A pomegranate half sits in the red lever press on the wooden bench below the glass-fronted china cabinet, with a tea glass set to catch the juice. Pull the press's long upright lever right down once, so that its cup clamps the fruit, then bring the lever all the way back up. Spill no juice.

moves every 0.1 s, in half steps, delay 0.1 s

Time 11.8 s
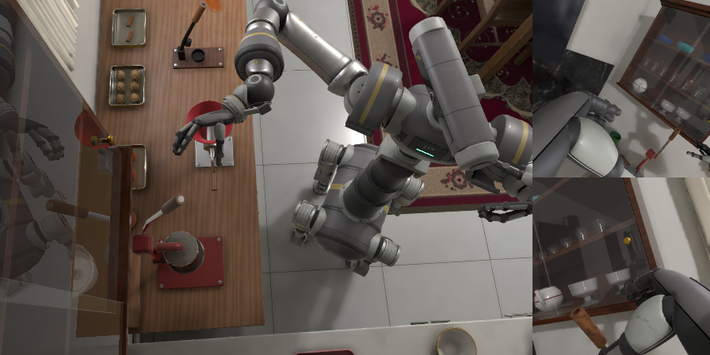C572 R478731336477531408411455508079t513493604i518585605m504586605r489586602l477584588e517758447 L616698312412530536539506592080t513510603i518411604m503411605r489410602l476412586e705745283

hold
hold
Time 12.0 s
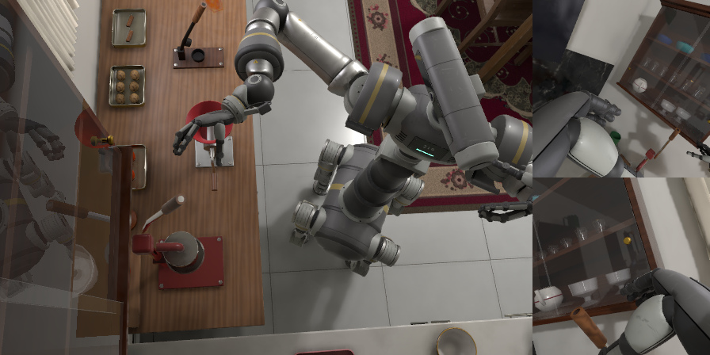C572 R477731336477531408411455508079t513493604i518585605m504586605r489586602l476585588e517758447 L616698312412531536539506592080t513510603i518411604m503411605r489410602l476412586e705745283

hold
hold
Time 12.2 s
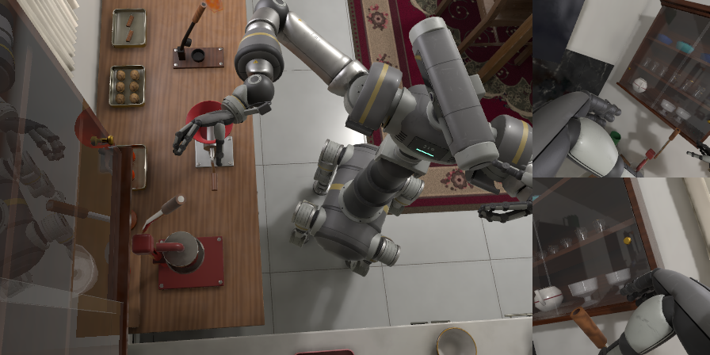C572 R477731336477531408411455508079t513493604i518585605m504586605r489586602l476585588e517758447 L616698312412530536539506592080t513510603i518411604m503411605r489410602l476412586e705745283

hold
hold
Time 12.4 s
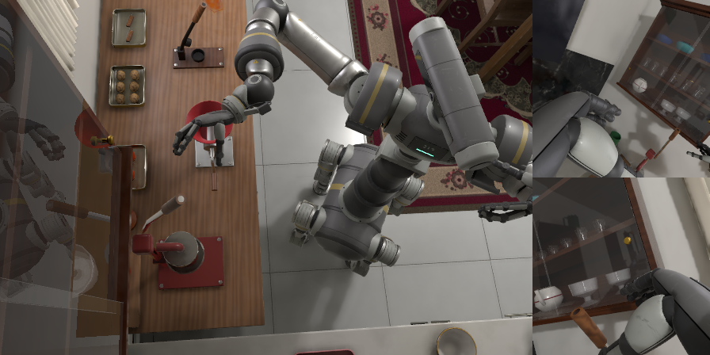C572 R477731336477531408411455508079t513493604i518585605m504586605r489586602l476585588e517758447 L616698312412530536539506592080t513510603i518411604m503411605r489410602l476412586e705745283

hold
hold
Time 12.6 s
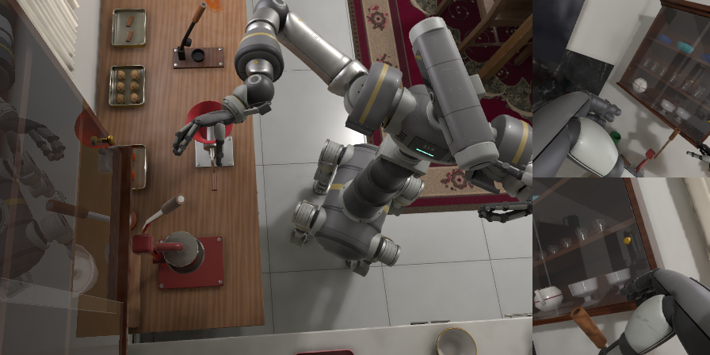C572 R477731336477531408411455508079t513493604i518585605m504586605r489586602l476585588e517758447 L616698312412530536539506592080t513510603i518411604m503411605r489410602l476412586e705745283

hold
hold
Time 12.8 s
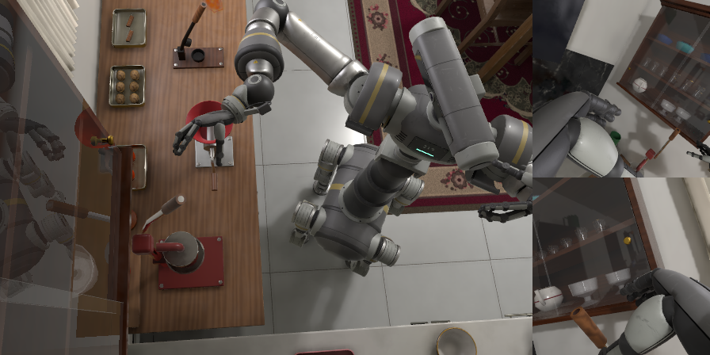C572 R477731336477531408411455508079t513493604i518585605m504586605r489586602l476585588e517758447 L616698312412530536539506592080t513510603i518411604m503411605r489410602l476412586e705745283

hold
hold
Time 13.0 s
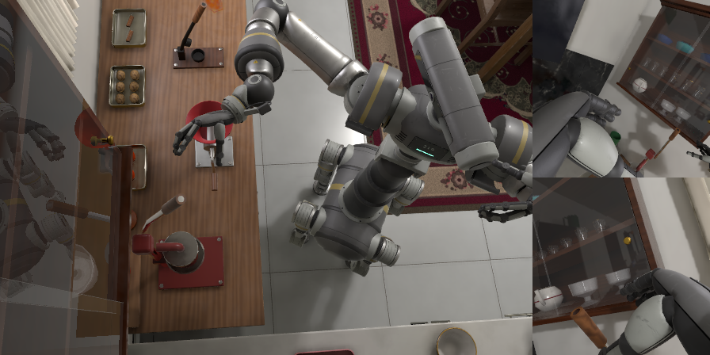C572 R477731336477531408411455508079t513493604i518585605m504586605r489586602l476585588e517758447 L616698312412530536539506592080t513510603i518411604m503411605r489410602l476412586e705745283

done
